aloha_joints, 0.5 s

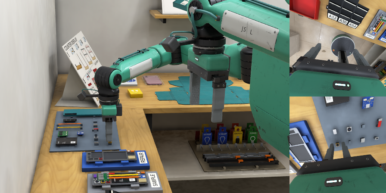R joints 83 71 -90 107 85 -84 46, 529 -417 38, 0 0 -100, -16 -99 0, 26. L joints 126 48 -95 116 121 -100 69, 448 202 333, 0 0 -100, 0 -100 0, 110. Torso joints 547. Camera 845 1101 649, -27 -92 -29, -96 28 1
[2.198, 0.843, -1.652, 2.017, 2.116, -1.738, 1.203, 1.00, 1.445, 1.231, -1.574, 1.870, 1.491, -1.471, 0.808, 0.24, 0.547]

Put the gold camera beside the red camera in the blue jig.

[2.199, 0.843, -1.652, 2.017, 2.116, -1.738, 1.204, 1.00, 1.427, 1.227, -1.579, 1.867, 1.476, -1.452, 0.811, 0.24, 0.547]
